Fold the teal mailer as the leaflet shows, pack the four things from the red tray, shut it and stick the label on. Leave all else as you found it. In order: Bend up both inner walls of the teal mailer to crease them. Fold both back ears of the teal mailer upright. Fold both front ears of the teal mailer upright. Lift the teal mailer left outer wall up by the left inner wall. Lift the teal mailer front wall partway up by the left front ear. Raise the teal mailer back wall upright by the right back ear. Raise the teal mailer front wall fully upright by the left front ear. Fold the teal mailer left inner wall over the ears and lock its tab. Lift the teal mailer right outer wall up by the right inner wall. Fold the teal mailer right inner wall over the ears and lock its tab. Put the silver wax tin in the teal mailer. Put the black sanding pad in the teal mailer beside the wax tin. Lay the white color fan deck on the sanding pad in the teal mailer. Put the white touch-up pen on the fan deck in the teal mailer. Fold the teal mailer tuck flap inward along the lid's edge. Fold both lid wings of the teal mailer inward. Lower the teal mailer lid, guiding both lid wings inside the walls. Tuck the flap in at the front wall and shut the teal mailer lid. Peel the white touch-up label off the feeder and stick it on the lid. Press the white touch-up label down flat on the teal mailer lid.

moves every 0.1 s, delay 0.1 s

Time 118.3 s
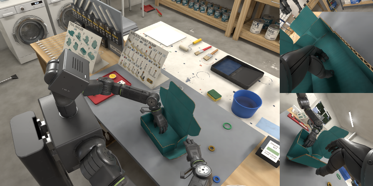C543 R558733393500583556490444582066t513500604i518578605m504578605r490578603l477577591e519693293 L527765451494599509444489582037t513485604i518436605m503436606r490436602l477434592e449709487

R511541468516510498500e463550498 Li502479499m500498501
R508553479514506499500e466562514
R504546490509503500500e475551518
hold
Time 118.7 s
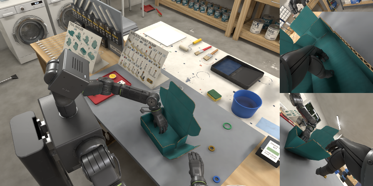C543 R562742382509571570497430571066t513500604i518578605m504578605r490578603l477577591e508705290 L527765451494599509444489582037t513485604i518436605m503436606r490436602l477434592e449709487

hold
Li501480499
R500502501500500500500
hold
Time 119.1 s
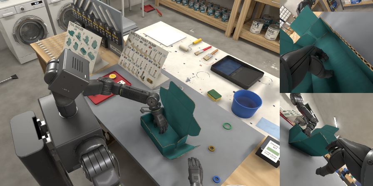C543 R562749381510568573498427568066t513500604i518578605m504578605r490578603l477577591e504712294 L527765451494599509444489582037t513485604i518435605m504436606r490436602l477434592e449708487

hold
Lm499499501
Li501481499
hold
R502502501
R503502502
Li501481500
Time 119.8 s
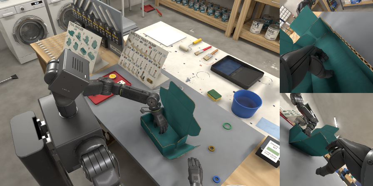C543 R562749381510568573498427568066t513500604i518578605m504578605r490578603l477577591e504713294 L527765451494599509444489582037t513485604i518436605m503436605r490436602l477434592e449708487

hold
hold
R500501503
R495501515503497500500e498513511
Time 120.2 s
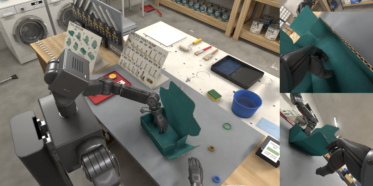C543 R563749381510568573498427568066t513500604i518578605m504578605r490578603l477577591e505713294 L527765451494599509444489582037t513485604i518436605m503436605r490436602l477434592e449708487

R489501528506493501500e496525523
R485495538510490502500e496531532
R484487542511487503500e499529535 Li501482500
R483483543510485503500e505522535
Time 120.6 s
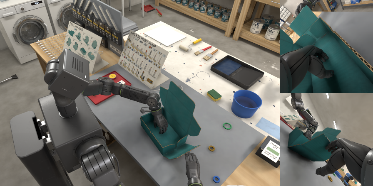C543 R559748389504562578494422562066t513500604i518578605m504578605r490578603l477577591e504719300 L527765451494599509444489582037t513485604i518436605m503436605r490436602l477434592e449708487

R483483544509484504500e511515535
R482487546506483504500 Li501483501
R481491546502483503500
R482497543496485501500
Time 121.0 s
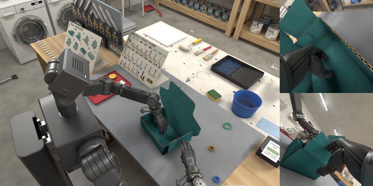C543 R553743404487555583487416553066t513500604i518578605m504578605r490578603l477577591e506725311 L527765451494599509444489582036t513485604i518436605m503437605r490436602l477434592e449708487

R484500538491487499500 Li502483500m500498501
R487502529485490496500
R490502522480493494500
R493502516477495492500
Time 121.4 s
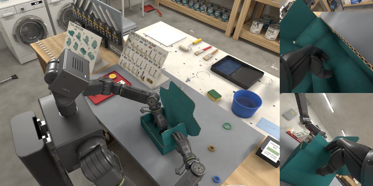C543 R547743415476563574478422559066t513500604i518578605m504578605r490578603l477577591e512724320 L527765451494599509444489582036t513485604i518436606m503436606r490436602l477434592e449708487

R494502514476495492500e525475500 Li501484500
R495503513476496491500
R496504513476496491500
R496506513476496491500
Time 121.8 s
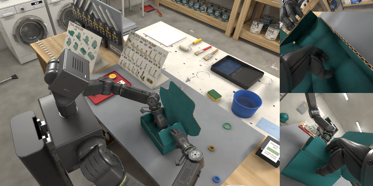C543 R545744419480582553468443576066t513500604i518578605m504578605r490578603l477577591e520717320 L528765451494599509444489582036t513485604i518436605m503437605r490436602l477434592e449708487

R496509513477496491500m499500500
R496518513480495492500 Li500484500
R496525513485494494500m499501501
R497523509490495497500 Lm500498500
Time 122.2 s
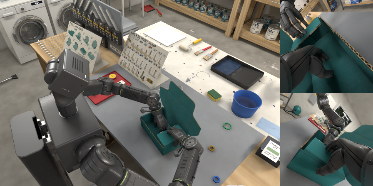C543 R543748422486594531459466585066t513500604i518578605m503578605r490578603l477577591e526711325 L527765451494599509444489582036t513485604i518436605m503437605r490436602l477434592e449708487

hold
hold
Rt500501501 Lm500498501
Rm501500500
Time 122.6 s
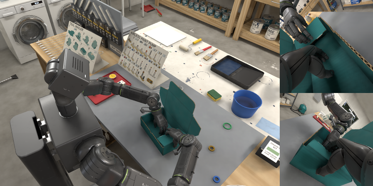C543 R543753424487596525456472585067t513500604i518578605m503579606r490578603l477577591e527712330 L527765451494599509444489582037t513485604i518436605m503436605r490436602l477434592e449708487

Rm501499500
R501502501498500499500m501500500r500496500l499496501
R501503501494500497500t500508501i500496501m500498500r500495500l500498501
R501505501491500495500 Li500485501
R502506501488500494500t500507500i500496500
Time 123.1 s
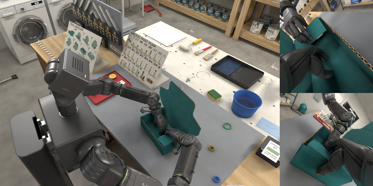C543 R543753424488597523456474586065t513501605i518578605m504579605r490575603l477573592e528711330 L527765451494599509444489582037t513485604i518436605m503436605r490436602l477434592e449708487

R502507500488499494500
R502510500488499494500
R502512499489500494500t500505500i500496500m500498500r500498500l499498500
R502512499490500494500t500505500i500495500m500497500r500497500
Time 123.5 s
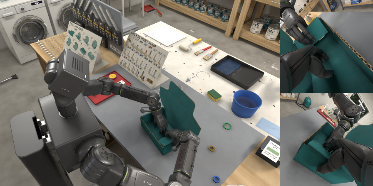C543 R543755423494599510454488588059t513505605i518575605m503577605r490574603l477575592e530709333 L527765451494599509444489582037t513485604i518436606m503436605r490436602l477434592e449708487

R502511498492500495500t500505500m500497500r500496500l500497500 Li500485500
R502509498494500497500t500505500i500496500m500497500r500496500l500498500
R502508497495500498500t500505500i500496500m500496500r500496500l500497500
R503506497t500505500i500495500m500496500r500496500l500496500 Lm500499500
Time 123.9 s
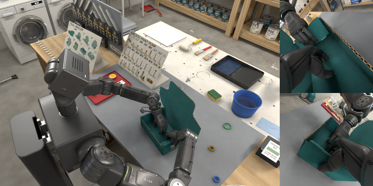C543 R544758422500600501453500588050t513510605i518571605m503574605r490570603l477571592e530708335 L527765451494599509444489582037t513485604i518436605m503436605r490436602l477434592e449708487

R503506497497500499500t500505499i500495500m500496500r500496500l500496500
R503506497497500499500t500505499i500495500m500496500r500496500l500496500
R502506497497500498500t499505499i500494499m500495499r500495500l500496500 Li500486501
R502505497497500498500t499505499i500494499r500498499l500496500
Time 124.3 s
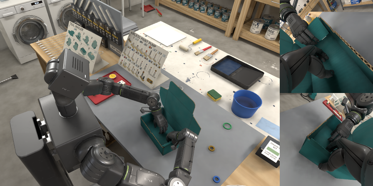C543 R545760421501600497454503588041t513515604i518566605m503569606r490566603l477566592e531708335 L527765451494599509444489582037t513485604i518436605m503436605r490436602l477434592e449708487

R503504497t500505499m500496499r500498499l500496500
R503504497i500495500m500497500r500498499
R503504496499500500500r500499500l500498500 Lm500500501
R503503496t500503500i499495500m500498500r500499500l500498500 Lm500501500
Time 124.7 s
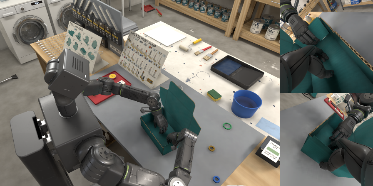C543 R545761420503600494454506588032t513519603i518563605m503565605r490563602l477562592e531708335 L527765451494599509444489582037t513485604i518436606m503436605r490436602l477434592e449708487

R503503495t500503500m500497500 Li500486500
R504503495501500501500
R504503495502500501500
R504503495503500501500
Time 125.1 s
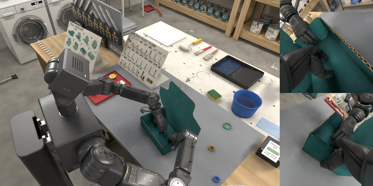C543 R546762419503600494453506588029t513522603i517563605m503564605r490563602l477560592e531708335 L527765451494599509444489582037t513485604i518436605m503436605r490436602l477434592e449708487

R504502495503500501500 Li500487501
Rt500502500r500499500
R503502497501501501500t500503499i500494499 Li500488501
Rt500504499i500493499m500496499
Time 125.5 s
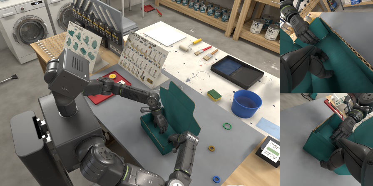C543 R546762419502600498453503588029t513523603i517563606m503564605r490564602l477560592e530709333 L527765451494599509444489582037t513485604i518435605m503436605r490436602l477434592e449708487

Rt500504499i500492499
R501500499500500500500t501506499i500490498m500494499 L501500499500500500500
Rt501506499i500490498m500494499r500498500
R501500499t501507498i500489498m500493499 Li500489501
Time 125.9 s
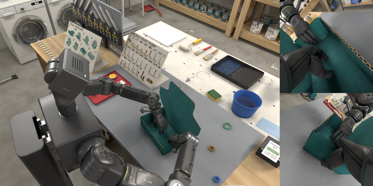C543 R546762419501600498453502588024t513527602i518562605m503563605r490563602l477560592e530709333 L527765451494599508444490582037t513485604i517435605m503436605r490436602l477434592e449708487

Rt501511497r500498500 Li500492500
Rt501513496i499491498r500498500 Li500494500
Rt501515495i499490498m500495499r500498500 Li500496500
Rt502517495r500498500 L499502500i500498499
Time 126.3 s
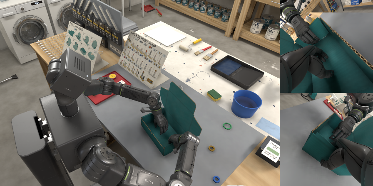C543 R547762418501600498453503588022t513525603i518559605m503560605r490561602l477560592e530709333 L528765451494600508444490582039t513485604i517430606m503436605r490436602l477434592e449709487

Rt502518494i500489498m500494499r500497500 Li501499499
Rt502519493i500488497l500499500 Li501500499
Rt502520492i499487497m500493498r500497499 Li500501500
Rt502521492i499487497m500493498r500497499 Li500502500
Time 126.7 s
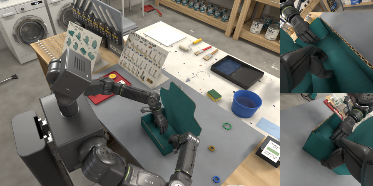C543 R547762418501600498453503588020t513527603i518558605m503559606r490559602l477560592e530708333 L528765451494599508444490582039t513485604i518431605m503436605r490436602l477434592e449708487

Rt502521491i499486496m500492497r500497499l500499500 Li500503500
Rt503521492i500486496m501492498r500497500 Li500502500
Rt503520491i500485495l500499500
Rt503520491i500484495m500492498r500497499l500499500 Li500501501
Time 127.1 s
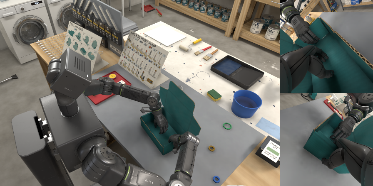C543 R547763418501600498453503588012t513532602i517556605m503557605r490557602l477559592e530709333 L528765451494599508444490582037t513485604i518435605m503437605r490436602l477434592e449709487

Rt503521490i499483494m500490497r500496499l500498500
Rt503522489i499483494r500496499
Rt503523488i498482494m500490496l500498500
Rt503525487i499482493r500496499l500498499
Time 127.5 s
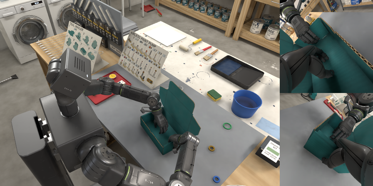C543 R547763418501600498453503588010t513533602i518554605m503555606r490556602l477557592e530709333 L528765451494599508444490582036t513485604i518437606m503437605r490436602l477434592e449708487

Li501499500
Rt504526485i499480492m501489495l500498500
hold
Li500498499
